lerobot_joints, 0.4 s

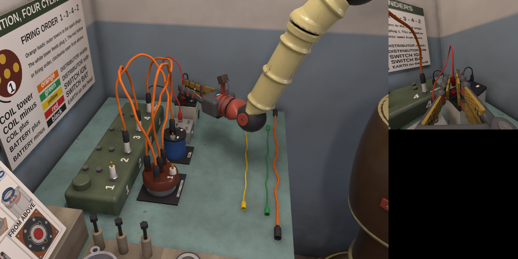R joints 52 19 83 57 -143 70 -13, 347 -652 942, 7 -100 -4, -100 -7 0, 11. Torso joints 265. Base. Camera 969 184 1471, -51 -65 -55, -78 62 0
{"j1.pos": 51.8, "j2.pos": 18.7, "j3.pos": 82.6, "j4.pos": 56.8, "j5.pos": -143.2, "j6.pos": 69.7, "j7.pos": -12.9, "grip.pos": 9, "t1.pos": 265.5, "forward.pos": 0.0, "left.pos": 0.0, "turn_left.pos": 0.0}

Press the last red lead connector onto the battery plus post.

{"j1.pos": 51.9, "j2.pos": 19.3, "j3.pos": 82.5, "j4.pos": 56.5, "j5.pos": -143.3, "j6.pos": 69.7, "j7.pos": -13.0, "grip.pos": 6, "t1.pos": 265.5, "forward.pos": 0.0, "left.pos": -0.1, "turn_left.pos": 0.0}
